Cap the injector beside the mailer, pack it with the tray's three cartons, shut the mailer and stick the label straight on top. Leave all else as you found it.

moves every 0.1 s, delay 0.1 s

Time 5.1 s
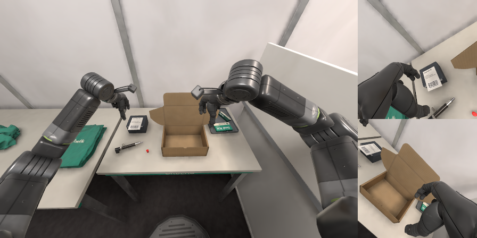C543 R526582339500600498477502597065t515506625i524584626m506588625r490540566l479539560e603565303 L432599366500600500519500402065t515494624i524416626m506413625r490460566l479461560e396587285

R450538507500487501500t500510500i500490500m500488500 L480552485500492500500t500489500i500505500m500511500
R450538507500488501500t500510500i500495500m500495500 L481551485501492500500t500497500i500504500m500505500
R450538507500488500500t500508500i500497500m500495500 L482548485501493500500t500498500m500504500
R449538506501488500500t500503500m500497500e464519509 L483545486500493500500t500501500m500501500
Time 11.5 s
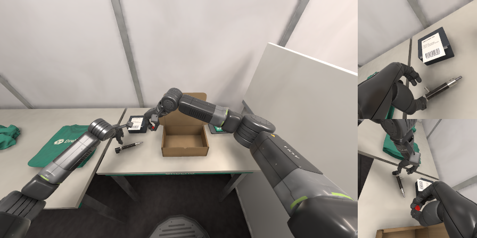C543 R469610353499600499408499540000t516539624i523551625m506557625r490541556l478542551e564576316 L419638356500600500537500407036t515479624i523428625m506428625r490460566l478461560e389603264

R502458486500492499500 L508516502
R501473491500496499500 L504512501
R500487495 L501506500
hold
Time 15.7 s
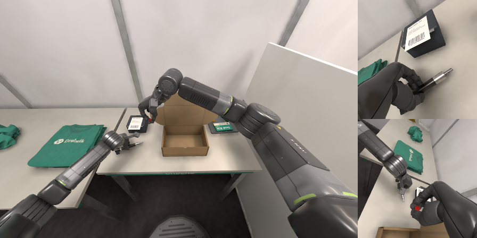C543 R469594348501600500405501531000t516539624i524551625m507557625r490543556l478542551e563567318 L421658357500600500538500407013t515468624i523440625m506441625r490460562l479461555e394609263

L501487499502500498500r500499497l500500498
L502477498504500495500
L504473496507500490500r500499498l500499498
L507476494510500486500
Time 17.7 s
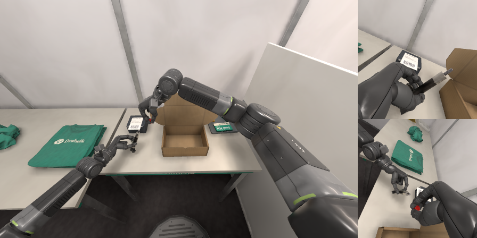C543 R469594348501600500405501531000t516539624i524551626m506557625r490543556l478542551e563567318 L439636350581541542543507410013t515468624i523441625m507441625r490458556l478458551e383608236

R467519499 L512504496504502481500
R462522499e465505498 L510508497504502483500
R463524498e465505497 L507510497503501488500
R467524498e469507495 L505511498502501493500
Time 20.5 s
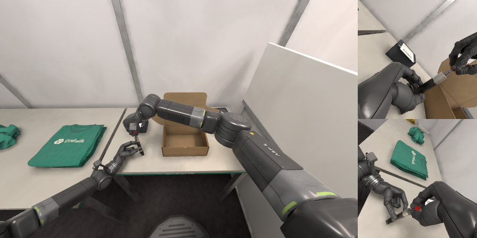C543 R446616347495600502405495531000t515539624i524551625m507557625r490543556l478542551e546574316 L444643348591500541541501409013t515468624i523441625m507441625r490457556l478458551e383605246

hold
hold
Rt499508497i499498499m499492496 Lt505475490
Rt500503499i500499500m500497499
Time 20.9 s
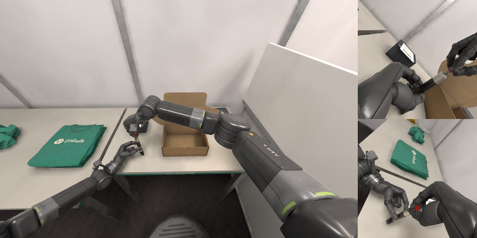C543 R446617347495600502405495531000t515539624i524551625m506557625r490543556l478542551e546575315 L444643348591500541541501409013t515468624i523441625m507441625r490457556l478458551e383605246

Rt500499500i500501500m500501500
Rt500499500i500501500m501502500
Rt500498500i500502500m500502500
Rt500498500i500503500m500502500
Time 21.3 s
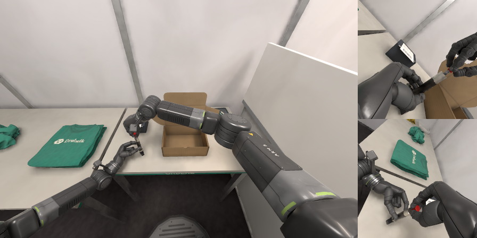C543 R446617347495600502405495531004t515537624i524552625m506559625r490543556l478542551e546575315 L444643348591500541541501409013t516468624i523440625m507441625r490457556l478458551e383605246

Rt500495500i500509500m500505500r500499501l500499501
Rt500492500i500513499m500508499r500499502
Rt500494500i500510500m500505500r500498506l501498505
Rm500501500r500499504l501499504
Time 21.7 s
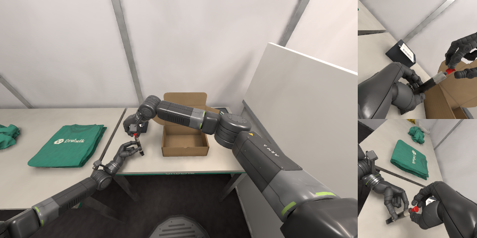C543 R446617347495600502405495531018t515531624i524562625m506565625r490542557l478541552e546575315 L444643348591500541541501409013t516468624i523440625m507441625r490457556l478458551e383605246

R501498499r500498504l501498504
R501492499499500498500m500499500r500499505l501498503
R500486500498500496500l501499503e491482502
R499488500r500501503e493483502
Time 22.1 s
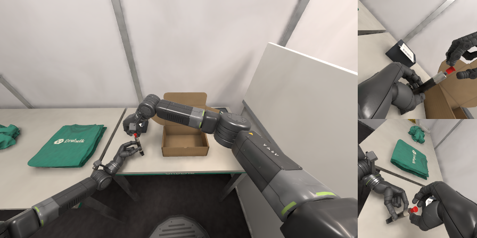C543 R446616347497600501405497531022t515529624i524565625m506565625r490540564l479538557e545574316 L444643347591500541541501409013t516468624i523440625m507441625r490457556l478458551e383605246

R500493500r500500502
Rr500500501l500501501
R502498498500500500500
hold
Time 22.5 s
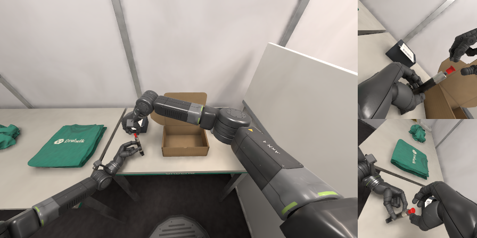C543 R445614348499600500405499531022t515529624i524565625m506565625r490540566l479539559e544570316 L444643348591500541541501409013t516468624i523440625m507441625r490457556l478458551e384605246

Rt500504500i500495500m500495500
R501499499
Rt500504500i500495500m500495500
Rt500503500i500494500m500495500
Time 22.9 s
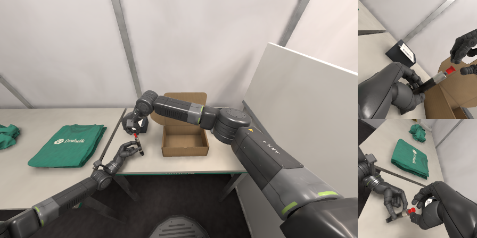C543 R446614348499600500405499531014t515532624i524561625m506561625r490540566l479539559e544570316 L444643348591500541541501409013t516468624i523440625m507441625r490457556l478458551e384605246

Rt500503500i500495500m500495500
Rt500503500i500494500m500495500
Rt500504500i500494500m500495500
Rt500504500i500495500m500495500
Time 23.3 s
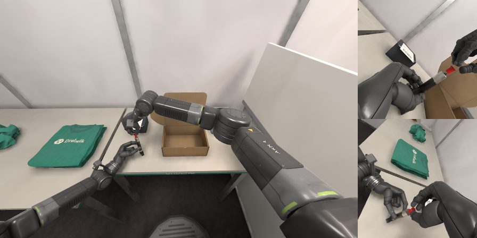C543 R446614348499600500405499531005t515535624i524555626m506555625r490540566l479539559e544570316 L444643348591500541541501409013t516468624i523440625m507441625r490457556l478458551e384605246

Rt500504501
Rt500504500
R501500499t500505500
R501502499t500505498i499497499m500498499e499498500
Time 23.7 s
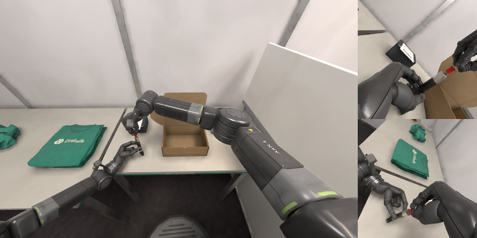C543 R446614348499600500405499531000t515540625i524551626m506551625r490540566l479539559e544570316 L444643348591500541541501409013t516468624i523440625m507441625r490457556l478458551e384605246

R501504499t501513495i498493497m499494497r500500498l500500498e498495501
R501506499t501514494i498492497m499493496r500500497l501500497e499495501
R502507499t500505499i499497499m500497499r500500497
R502509499t501505498i499496498m500497499r500500497l501500497
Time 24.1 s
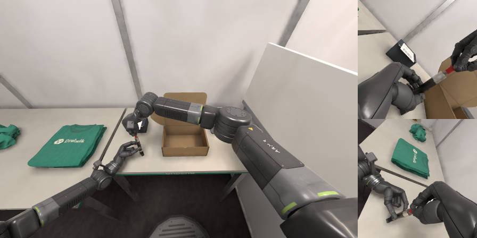C543 R445616348499600500405499531000t515543624i524549625m505548624r490540564l479539557e544568317 L444644347591500541541501409013t516468624i523440625m507441625r490457556l478458551e384605246

R502512499t501506498i498495499r500500497
R502515499t501508497i499496498r500501498l500501499
R502516499t501509497i498494499m500497500
R503516500t501511496i498494498m500497499
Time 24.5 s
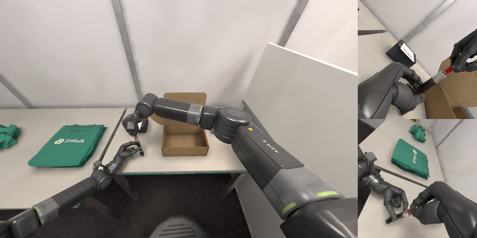C543 R445616348497600501405497531000t515541624i524549625m506547623r490540561l479540555e543569317 L444644348591500541541501409013t515468624i523440625m506441625r490457556l478458551e383606247

Rt501512496i498493498m500496499r500501499
hold
Rt501514495i498492497m500495498l500500499
Rt501515494
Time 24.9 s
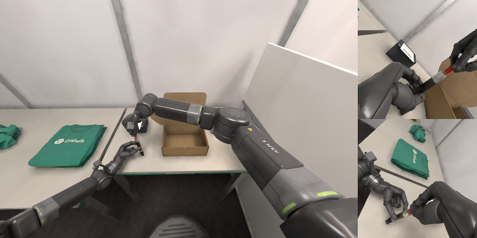C543 R444616348498600501405497531000t515541624i524548625m506547623r490541560l479540555e543569317 L444643348591500541541501409013t515468624i523440625m506441625r490457556l478458551e383606247

Rt502516494m499494498r500500499e497519496
Rt502517494i497492497e496532492
Rt502518492m499493497r500501499l500501499e494540488
Rt502519492i497491496r500501499e491540486
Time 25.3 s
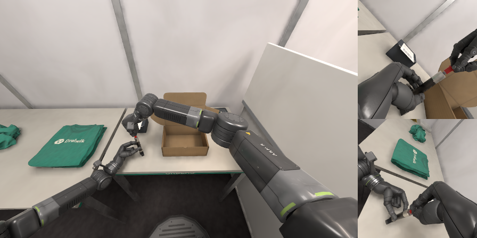C543 R444616348498600501405497531000t515542624i524547625m505547623r490541560l479540554e542573316 L444643348591500541541501409013t515468624i523440625m506441625r490457556l478458551e383605247

Rt503520492m500493497r500501498e489538484
Rt502521491i496490496l500500499e486536482
Rt502522491m499492497e484534481
Rt502523490m499492496e483532479
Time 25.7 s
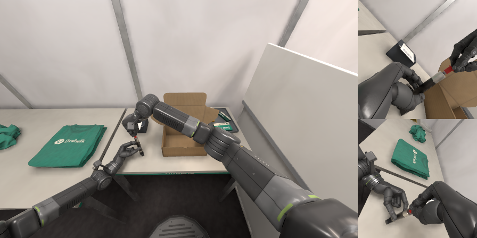C543 R444617348497600501405497531000t516542623i524547625m506546623r490542558l478541553e538586311 L443644348591500541541501409013t515468624i523440625m506441625r490457556l478458551e383606247

Rt502524489i496489495m499491496r499500499l500500499e481530478
Rt504525488i496489495m500491495e479527477
Rl500501499e478524476
Rt503517491r500501499e477519476
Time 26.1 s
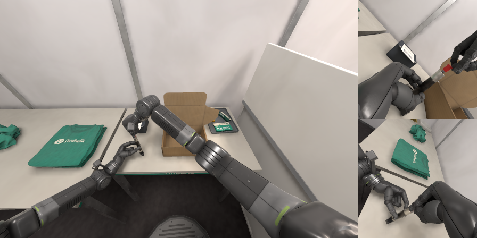C543 R445617348497600501405497531000t515550621i525545624m504544623r490542557l478541552e531596303 L443643348591500541541501409013t516467624i523439625m506441625r490457556l478458551e383605247

hold
hold
Rt503516492 Lt505477491
hold
hold
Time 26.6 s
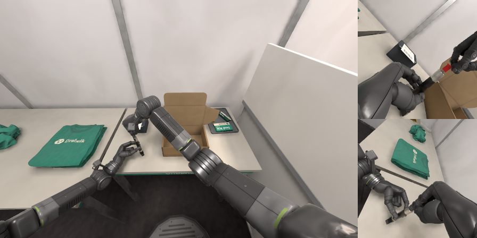C543 R445617348497600501405497531000t515551620i525545624m504544623r490543556l478542551e525600298 L443643348591500541541501409013t515467624i523439625m506441625r490457556l478458551e383605247

R502503499
R502493498t501510495i497494498m500496497r500500501l501499501e503492508
R505481497498503499500t499493500i500506501m501509501r500498503l500500502e510486515
R512470494496506499500t498478503i501521503m500521503r500499505l501497505e517482519
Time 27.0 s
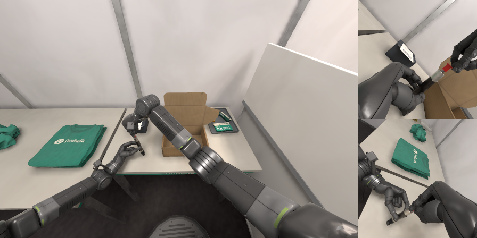C543 R445616347499600500405499531000t515550620i525546624m504544622r490543557l478541552e526599299 L444643348591499541541501409013t516468624i524439625m506441625r490457556l478458551e384605246

R525467488490509500500t498473503i502521502m501522503r500498507l500499505e526484520
R535472485485510501500i502518502m500519504r500499506e535487520 L500497498
R533486492483504506500i500509500m501509501r500499504l500500502e537493515 L501486498500500501500
R524499503484496511500i499504500r500500502l501500502e532496510 L502474499500501503500
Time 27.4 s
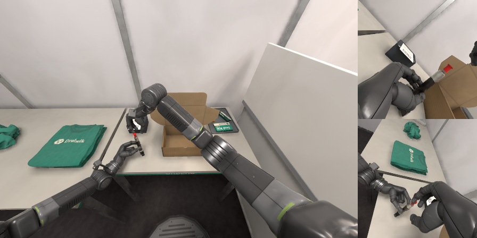C543 R455605343497599486409503542027t513526623i527567627m504567625r490541564l478540557e536593306 L444643348591500541541501409013t516468624i524440625m507441625r490457556l478458551e384605246

R514514517491489515500t501499501m501502500e524498506 L508472501501503510500
R511522527499487516500i499500500m501501500r500500501e517503501 L514477504501505516500
R524526529507492514500i499500499m501500500l500499501e523513496 L520483506501506519500
R542525526511500510500i499500499 L523488507500507520500
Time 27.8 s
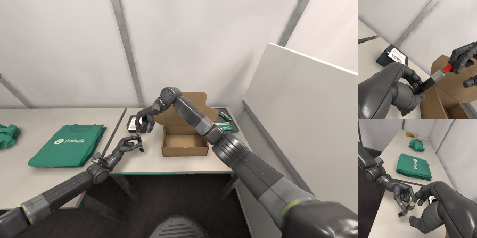C543 R460610350481595475405489529031t514523624i525569626m506570626r490541566l479540559e547592309 L448634349592514536536507407013t517468624i524439625m506441625r490457556l478458551e380601245

R557520517511507504500t501501501i498501499 L527489507501507521500t502476491i498514495m499510495
R564514509509512500500 L529490507501507522500
R565507502508514498500t501501500i499500500e551522477 L529490506501506521500
R566504499507514497500e549518475 L527489507501506521500
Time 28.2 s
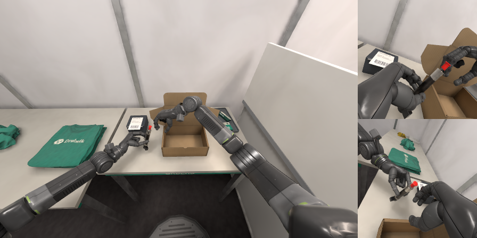C543 R482618357475596491409479536031t514524625i523570625m506569626r490540566l478539559e564602303 L458631351587540528523517404013t517468624i523439625m506442625r490457556l478458551e381601249

R565502496505514496500 L528489507501506521500
R565501495504514495500 L529488507502505521500
R565500494504513496500 L529488506502504521500
R566500493503512496500 L529487505502503522500t501476491e516500529
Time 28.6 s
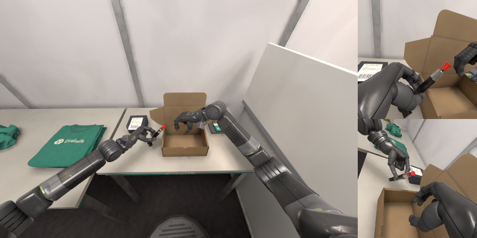C543 R508619356479598503417481552030t515525624i523569625m506569626r490540566l478539559e585607293 L468629354574564523510523403013t517468624i523440625m506442625r490457556l478458551e385603257

R566499492502511496500 L528486505502503522500e517497532
R564498492502510497500 L527487504502503521500
R563498492502508497500 L527490503502503521500
R562498492501507498500 L527491503502503522500
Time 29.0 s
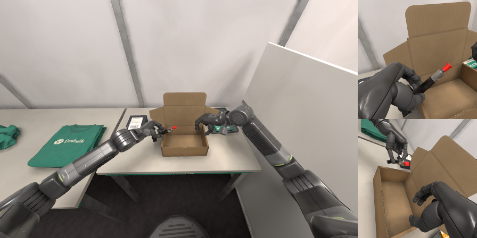C543 R534619354485598510425482563030t515525624i523569625m506569626r490540566l478539559e603606280 L478625357552582522498527404013t516469624i523440625m506442625r490457556l478458551e392603269

R557498492501505498500 L528493502502503522500
R548498493500503499500 L528495502502503521500
R534498495 L529498502502503521500
R521498497 L530500503502502520500
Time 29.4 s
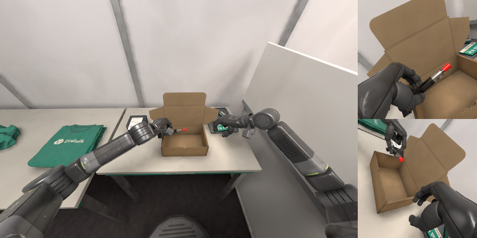C543 R556619351487598512429483568030t515525624i523569625m506569626r490540566l478539559e616600268 L489624358526594523486527405013t516469624i523440625m506442625r490457556l478458551e403601282

R509498498 L529501503502502516500e536492526
R503498498 L525502502501502512500e530492520
L516500500
L507498498500501503500
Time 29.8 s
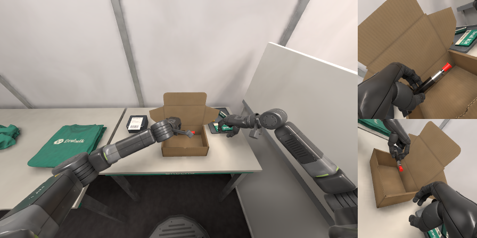C543 R560618351487599511429483568030t515525624i523569625m506569626r490540566l478539559e620598265 L499626359507597524477525406013t516469624i524440625m506442625r490457556l478458551e418599292

R501499498
hold
hold
hold
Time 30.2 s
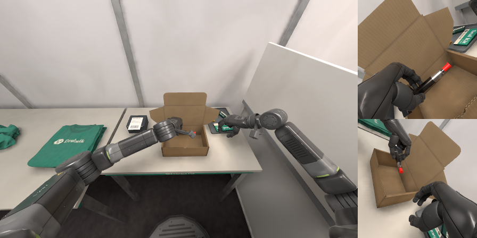C543 R561618350487599511429483568030t515525624i523569625m506569626r490540566l478539559e620598265 L500626359506597524477524406013t516469624i524440625m506442625r490457556l478458551e420598293

L501498498
hold
hold
L501498498
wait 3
L501509497497500501500
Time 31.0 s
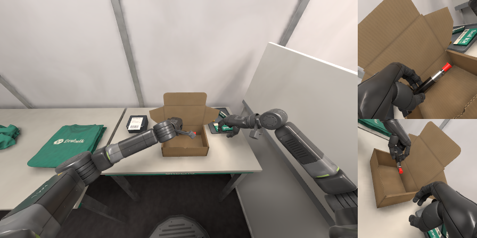C543 R560618350487599511429483568030t515525624i523569625m506569626r490540566l478539559e620598264 L500626359506597524477524406013t516469624i524440625m506442625r490457556l478458551e420598293

L501522495493501502500
L501535492489502503500t501476491m500510496
L501539492487503504500
L501542492488503504500e508505499
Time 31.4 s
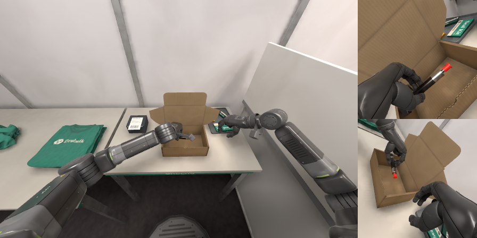C543 R561618350487599511429483568030t515525624i523569625m506569626r490540566l478539559e620598264 L500637357503599512475513404013t516468624i524440625m507441625r490457556l478458551e421600292

L501539493490503503500e508506498
L501531494e506507497
L501522495498500501500i498512495m498512494e504507496
L501515497e503505497
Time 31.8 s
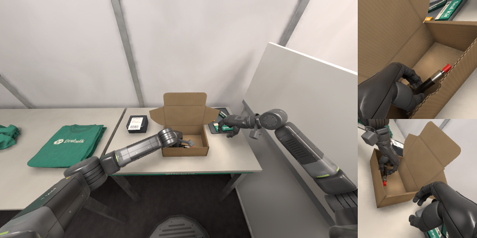C543 R561618350487599511429483568030t515525624i523569625m506569626r490540566l478539559e620598264 L500653354500600500471500404013t515468624i524440625m507440626r490457556l478458551e424603291

L501510498
L501504499
hold
hold
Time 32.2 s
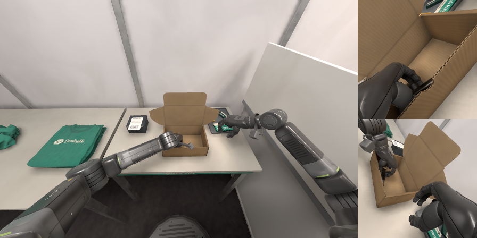C543 R561618350487599511429483568030t515525624i523569625m506569626r490540566l478539559e620598264 L500657354500600500472500404013t515468624i524440625m505441626r490457556l478458551e425605289

Re497504500
Re489515501
R499499499501500500500e480526502
Re474530503
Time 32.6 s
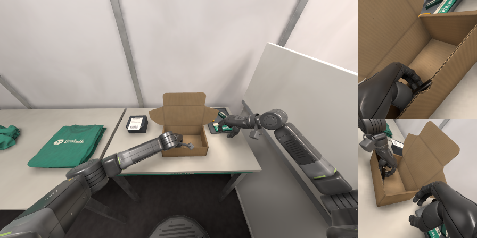C543 R560619351487598512429483568030t515525624i523569625m506569626r490540566l478539559e618600265 L499657354499600500472500404013t514468624i524440625m505441626r490457556l478458551e424605290

R497499500e470530504
Re468528505
Re467526506
Re466523507
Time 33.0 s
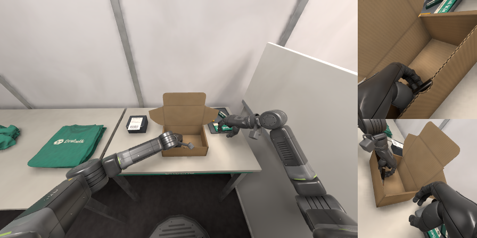C543 R560619351487598512429482568030t515525624i523569625m506569626r490540566l478539559e606612266 L500657355500600500472500404013t515468624i524440625m505441626r490457556l478458551e424605290

Re476515506
hold
hold
hold
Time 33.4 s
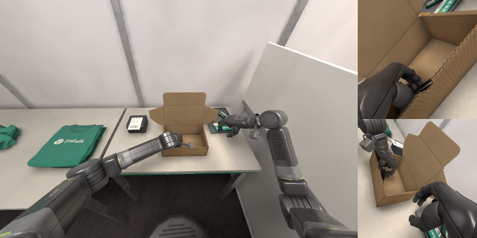C543 R560619351487598512429482568030t515525624i523569625m506569626r490540566l478539559e597618268 L500657354499600500472500404013t515468624i524440625m505441626r490457556l478458551e424605290

R511506504498505499500t500495500i500505500m500505500 L499499499t502486496i499507498m500506498
R524514510497511498500t500489500i500510500m500511500 Lt500499500i500501500m500501500
R536523516495517496500t500484500i500515500m500515500 Lt500501500i500499500m500499500
R542527519493520496500t500482500i500517500m500517500 Lt500501500i500498500m500498500
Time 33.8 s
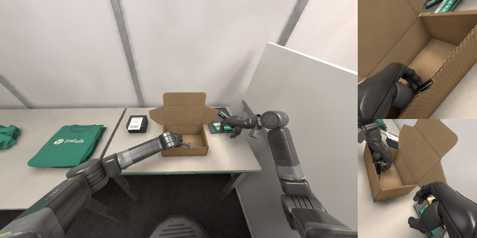C543 R567622354490599510435486575044t515518624i523576626m506577626r490540566l478539559e598618268 L500657355500600500472500404015t515470624i524439626m505440626r490457556l478458551e424605290

R545528520493522495500t500482500i500518500m500517500 Lt500501499m500498499
R544527518494522495500t500486500i500514500m500514500e499498504 L499497499t500502500i500497500m500498500
R536522515495517496500 L499488499t500508500i500493500m500491500r500501502l500501501
R527516511497512497500 L499476500t500509500i500491500m500489500r500500504l501502505
